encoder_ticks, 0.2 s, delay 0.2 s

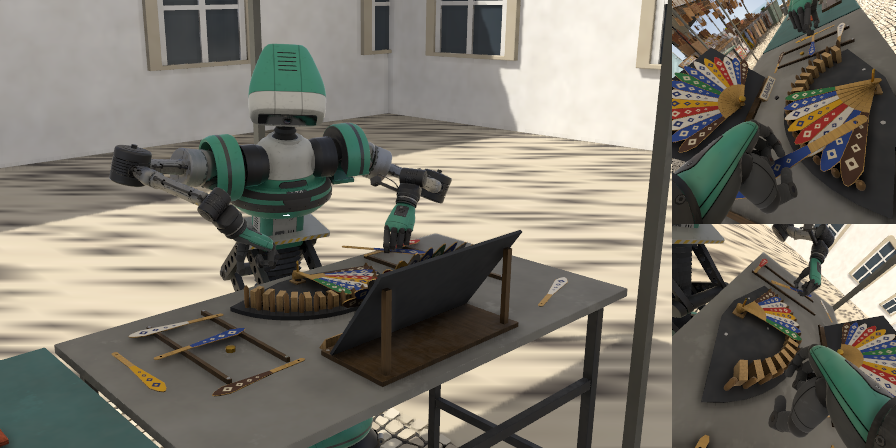R joints -46 113 50 98 138 -67 -75, 470 -259 118, -1 0 -100, 0 100 0, 17, tips 17 24 107, 17 70 108, 6 43 74, -10 40 66, -21 39 60. L joints 34 63 -23 132 77 -71 8, 410 150 90, -9 -10 -99, -71 71 -1, 8, tips 18 -30 107, 18 -62 108, 6 -44 68, -10 -41 61, -22 -40 55. Torso joints 205. Base. Camera 2121 -895 757, -85 44 -28, 46 89 -1
1529,3334,2615,3168,3619,1283,1200,17,17,24,107,17,70,108,6,43,74,-10,40,66,-21,39,60,2439,2770,1787,3552,2928,1245,2139,8,18,-30,107,18,-62,108,6,-44,68,-10,-41,61,-22,-40,55,205,0,0,2048

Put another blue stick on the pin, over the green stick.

1529,3333,2615,3168,3620,1283,1199,18,17,25,107,17,70,108,6,43,74,-10,40,66,-21,39,60,2647,2476,1574,3407,2891,1123,2008,5,18,-31,106,18,-58,107,6,-44,69,-10,-41,61,-21,-40,56,205,0,0,2048
